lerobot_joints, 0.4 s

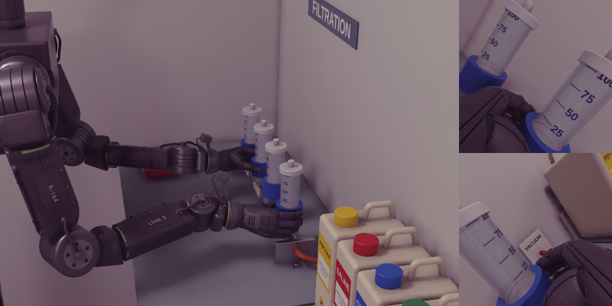R joints 7 8 -24 91 -56 -33 150, 601 -123 99, 84 50 -22, 52 -86 0, 53, tips 13 6 104, 18 71 105, 4 72 105, -11 70 102, -23 68 91. L joints 9 13 -29 91 -54 -35 154, 602 121 102, 82 -53 -21, -54 -84 0, 53, tips 13 -8 105, 18 -73 105, 3 -74 105, -10 -73 102, -23 -69 92. Torso joints 837. Base. Camera 203 -1435 846, 18 90 -41, 98 -20 0
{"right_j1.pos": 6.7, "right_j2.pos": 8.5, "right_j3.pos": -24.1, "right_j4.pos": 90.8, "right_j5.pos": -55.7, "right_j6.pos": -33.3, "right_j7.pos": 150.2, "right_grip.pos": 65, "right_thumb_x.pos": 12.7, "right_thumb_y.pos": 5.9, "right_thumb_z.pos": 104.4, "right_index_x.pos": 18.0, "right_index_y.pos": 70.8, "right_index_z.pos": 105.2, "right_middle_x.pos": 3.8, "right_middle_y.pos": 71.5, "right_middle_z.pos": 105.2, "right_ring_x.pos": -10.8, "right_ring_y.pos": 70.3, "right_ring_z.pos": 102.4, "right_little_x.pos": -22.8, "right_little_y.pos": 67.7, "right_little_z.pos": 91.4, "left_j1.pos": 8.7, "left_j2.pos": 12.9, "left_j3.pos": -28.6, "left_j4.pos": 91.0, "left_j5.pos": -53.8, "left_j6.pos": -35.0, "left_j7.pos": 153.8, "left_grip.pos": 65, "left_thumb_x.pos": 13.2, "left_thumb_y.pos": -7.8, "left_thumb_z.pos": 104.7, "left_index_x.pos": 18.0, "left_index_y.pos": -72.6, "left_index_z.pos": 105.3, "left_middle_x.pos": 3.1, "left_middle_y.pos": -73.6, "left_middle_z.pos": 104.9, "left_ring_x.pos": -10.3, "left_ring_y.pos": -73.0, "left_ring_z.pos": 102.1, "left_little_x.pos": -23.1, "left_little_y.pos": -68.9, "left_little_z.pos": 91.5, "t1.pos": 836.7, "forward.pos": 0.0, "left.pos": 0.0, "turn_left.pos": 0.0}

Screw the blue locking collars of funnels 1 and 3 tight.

{"right_j1.pos": 8.2, "right_j2.pos": -2.2, "right_j3.pos": -23.3, "right_j4.pos": 84.7, "right_j5.pos": -73.0, "right_j6.pos": -47.9, "right_j7.pos": 159.3, "right_grip.pos": 47, "right_thumb_x.pos": 15.7, "right_thumb_y.pos": 41.6, "right_thumb_z.pos": 96.2, "right_index_x.pos": 17.5, "right_index_y.pos": 52.2, "right_index_z.pos": 102.3, "right_middle_x.pos": 4.1, "right_middle_y.pos": 59.9, "right_middle_z.pos": 103.1, "right_ring_x.pos": -10.0, "right_ring_y.pos": 66.2, "right_ring_z.pos": 102.2, "right_little_x.pos": -22.8, "right_little_y.pos": 67.5, "right_little_z.pos": 91.5, "left_j1.pos": 12.5, "left_j2.pos": 23.8, "left_j3.pos": -32.4, "left_j4.pos": 89.8, "left_j5.pos": -38.4, "left_j6.pos": -19.2, "left_j7.pos": 149.6, "left_grip.pos": 47, "left_thumb_x.pos": 15.5, "left_thumb_y.pos": -40.3, "left_thumb_z.pos": 97.3, "left_index_x.pos": 17.5, "left_index_y.pos": -53.4, "left_index_z.pos": 103.3, "left_middle_x.pos": 3.3, "left_middle_y.pos": -60.1, "left_middle_z.pos": 103.1, "left_ring_x.pos": -9.9, "left_ring_y.pos": -68.0, "left_ring_z.pos": 102.2, "left_little_x.pos": -23.1, "left_little_y.pos": -68.8, "left_little_z.pos": 91.5, "t1.pos": 837.4, "forward.pos": 0.0, "left.pos": 0.1, "turn_left.pos": 0.0}
